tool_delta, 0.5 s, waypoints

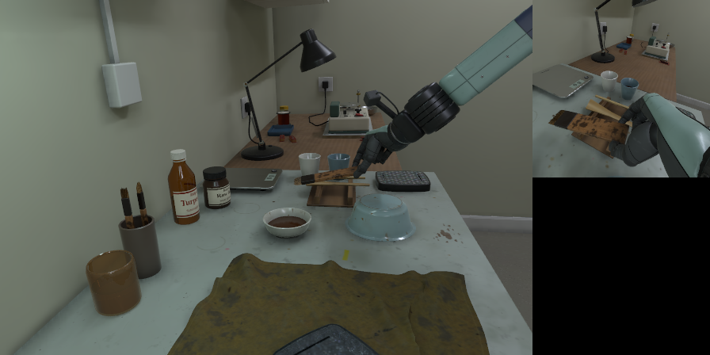R 199 288 851, -50 86 13, 9 -9 99, 18, tips 15 24 124, 14 70 125, 6 45 63, -10 42 56, -22 42 51. Camera 384, -2 33 94, 100 6 0

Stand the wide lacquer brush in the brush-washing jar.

R588435471496488453485t501520495i503480495m500500500r499501499l500500500
